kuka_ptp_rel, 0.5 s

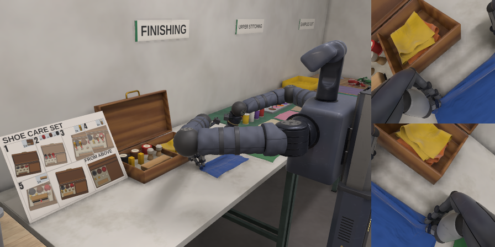R joints 88 36 -98 105 -108 68 -110, 504 -81 21, -35 9 -93, 94 10 -34, 0, tips 14 34 125, 24 46 124, 6 48 126, -10 43 56, -22 42 51. L joints 84 41 -93 106 71 -71 64, 505 114 21, -35 -8 -93, -93 11 34, 0, tips 16 -37 125, 23 -49 125, 6 -48 126, -10 -43 55, -22 -42 51. Torso joints 598. Base. Camera -308 1199 680, 61 -72 -33, -76 -65 3

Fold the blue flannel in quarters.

R: PTP_REL {A1 -0.05, A2 0.06, A3 -0.02, A4 -0.07, A5 -0.02, A6 -0.08, A7 -0.12}
R: SET_thumb({thumb_x -4.3, thumb_y -32.0, thumb_z 16.3})
R: SET_index({index_x 6.5, index_y 24.3, index_z 9.4})
R: SET_middle({middle_x 2.3, middle_y 24.6, middle_z 8.9})
R: SET_ring({ring_x 0.2, ring_y -1.8, ring_z 4.3})
R: SET_little({little_x 0.0, little_y -1.5, little_z 3.1})
L: PTP_REL {A1 -0.06, A2 -0.11, A3 -0.01, A4 -0.24, A5 -0.01, A6 0.07, A7 -0.11}
L: SET_thumb({thumb_x -3.8, thumb_y 32.4, thumb_z 16.5})
L: SET_index({index_x 4.9, index_y -25.1, index_z 9.1})
L: SET_middle({middle_x 2.7, middle_y -25.9, middle_z 10.0})
L: SET_ring({ring_x 0.2, ring_y 2.5, ring_z 5.9})
L: SET_little({little_x -0.4, little_y 0.5, little_z 2.5})
